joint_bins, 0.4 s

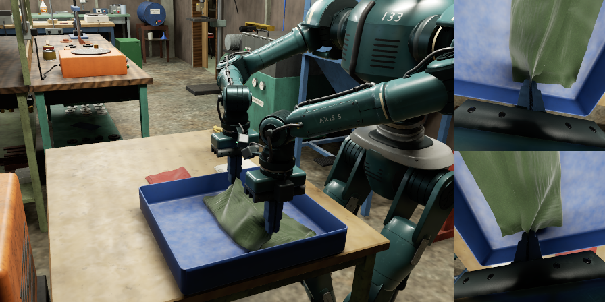R joints 62 26 -79 95 64 -91 -20, 439 -78 66, 0 -1 -100, 100 -5 0, 2. L joints 88 34 -112 92 86 -66 -35, 476 158 68, 1 0 -100, -100 8 -1, 2. Torso joints 439. Base. Camera 891 757 518, -43 -83 -37, -89 45 2

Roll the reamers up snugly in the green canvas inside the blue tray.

123 129 125 130 124 131 131 7 125 129 126 130 124 131 131 7 128 128 128 128
